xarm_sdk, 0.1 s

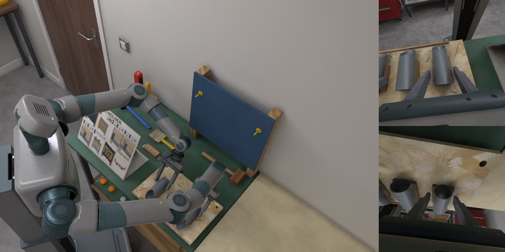R 621 -165 891, -50 -28 -82, 49 -87 0, 70. L 512 26 891, -50 -28 -82, -49 87 0, 70. Base. Camera 287 -787 2423, 25 58 -78, 94 -33 6
right.set_servo_cartesian([620.5, -165.3, 890.8, -179.9, 35.1, 29.3])
right.set_gripper_position(462)
left.set_servo_cartesian([511.6, 26.1, 891.2, -180.0, -35.1, -150.7])
left.set_gripper_position(464)
base.move(0.0, 0.0, 0.0)

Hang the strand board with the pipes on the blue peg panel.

right.set_servo_cartesian([620.5, -165.3, 890.7, -179.9, 35.1, 29.3])
right.set_gripper_position(197)
left.set_gripper_position(198)
